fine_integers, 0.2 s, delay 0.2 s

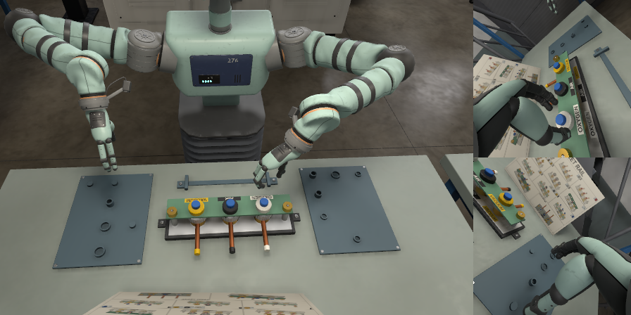R 422 -289 158, 0 0 -100, 99 13 0, 81, tips 13 -10 103, 20 89 104, 6 90 105. L 513 100 140, 1 1 -100, -43 90 0, 40, tips 12 -13 104, 20 -66 105, 5 -66 105. Base. Camera 988 -31 771, -65 7 -75, 7 100 2
42198,-28942,15806,-20718,-23570,16,8060,1255,-1029,10296,2031,8924,10427,557,8975,10535,51314,10040,14042,-6947,30574,67,3983,1242,-1335,10416,1991,-6590,10537,540,-6567,10513,0,0,0

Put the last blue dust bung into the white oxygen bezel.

42150,-28832,15856,-20735,-23582,47,8060,1261,-1041,10292,2036,8920,10431,553,8994,10532,44067,13909,15481,-6854,30691,28,8046,1239,980,10326,1994,-8636,10549,541,-8908,10520,2,-1,-3
